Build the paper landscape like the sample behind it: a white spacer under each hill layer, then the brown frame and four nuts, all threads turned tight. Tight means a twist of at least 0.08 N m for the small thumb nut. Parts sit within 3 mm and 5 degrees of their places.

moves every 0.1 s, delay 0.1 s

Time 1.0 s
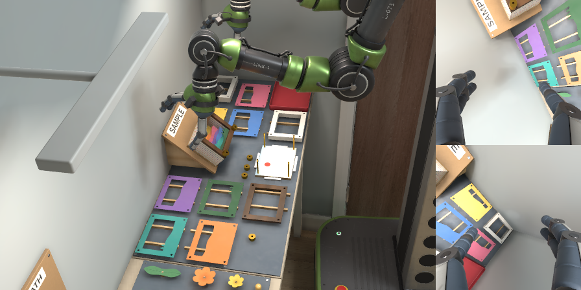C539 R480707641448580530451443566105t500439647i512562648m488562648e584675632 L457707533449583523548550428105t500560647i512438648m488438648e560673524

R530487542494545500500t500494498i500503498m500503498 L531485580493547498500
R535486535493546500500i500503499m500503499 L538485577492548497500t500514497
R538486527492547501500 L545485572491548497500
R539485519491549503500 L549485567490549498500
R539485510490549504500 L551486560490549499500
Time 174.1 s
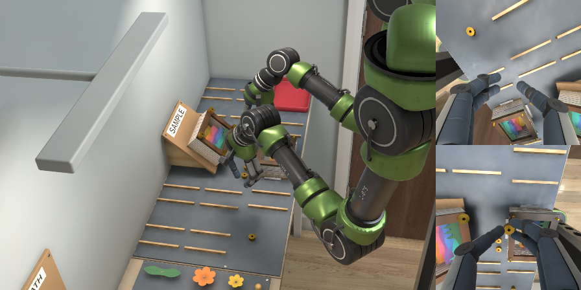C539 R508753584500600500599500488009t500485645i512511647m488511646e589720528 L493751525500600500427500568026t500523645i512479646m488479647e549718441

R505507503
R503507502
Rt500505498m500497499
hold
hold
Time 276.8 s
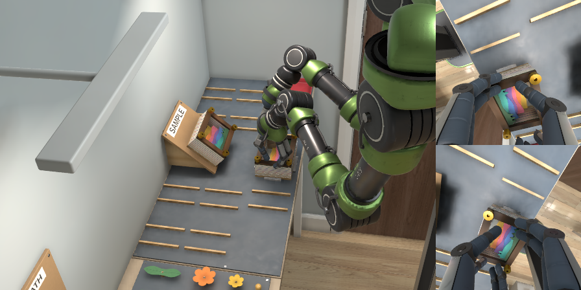C539 R520755583500600500593500536022t500480646i512519647m488519647e590720526 L515760552499600501421499561022t500520645i512481647m488481646e551713458

R479499503499467501500
R486499501499478501500 Lt500502501
R494499500500489500500
hold
hold
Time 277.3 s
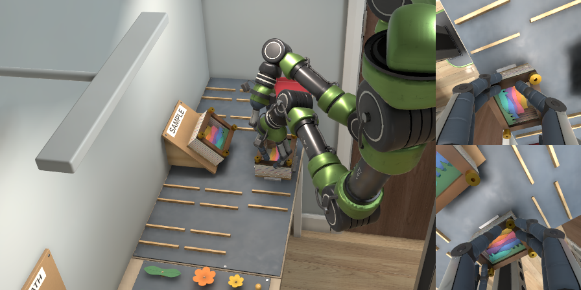C539 R511755585500600500566501575022t500480646i512519647m488519647e580720537 L515760552500600501421499561022t500520645i512481647m488481646e551713458

hold
hold
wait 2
R501504499t500502500i500499500m500499500
R501508500t500505498i500496499m500496499
R502511500t500503499i500498499m500498499
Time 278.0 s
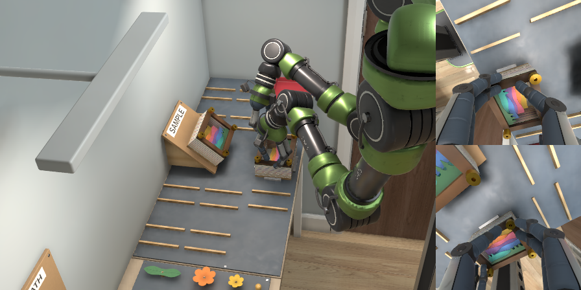C539 R511756585500600500566500575021t500481646i512519647m488519647e580720537 L515760552500600501421499561022t500520645i512481647m488481647e551713458

R501510500t500499500i500499500m500499500 Lm500492502
R501508499t500498501
R500506499
hold
Rt500504500i500496500m500496500
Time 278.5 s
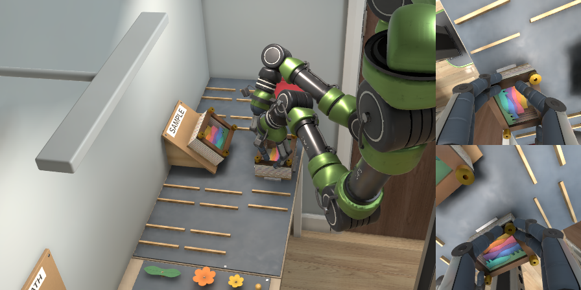C539 R511760585500600500566500575019t500481645i512517647m488517646e581720537 L515760552499600501421499561022t500520645i512481647m488481646e551713458

Rt500505500i500495500m500495500
R501499499t500505500i500495500 Lt500502501
Rt500505500i500495500m500498500
Rt500501500i500499500 Lm500492503
Rt500506497i500495498m500495498
Rt500511495i500491496m500490496
Rt500515492i500487494m500487494 L502506497
R501499499500501500500t500514493m500488495
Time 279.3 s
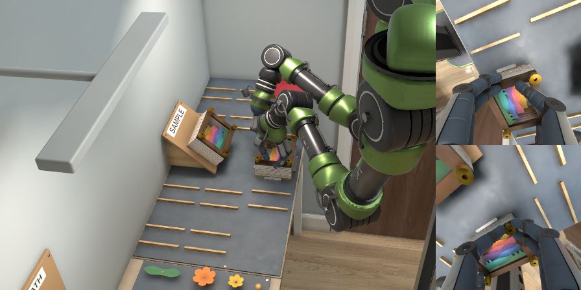C539 R511760585500600500566500575009t500487645i512513647m488513646e581720537 L515760552499600501421499561022t500520646i512481647m488481647e551713458

R500499499500509500500m500488495
R500499500500517500500
R500499499500518500500
R500499499500515501500
R500499499501511501500
